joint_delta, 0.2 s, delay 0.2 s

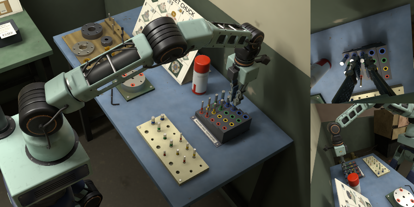R joints 16 62 23 59 -23 62 6, 681 -56 90, 1 1 -100, 0 -100 -1, 12. Torso joints 399. Base. Camera -52 -704 1080, 35 58 -74, 85 -52 -1

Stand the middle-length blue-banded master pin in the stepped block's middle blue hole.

R499509497500499490501488 B500500500
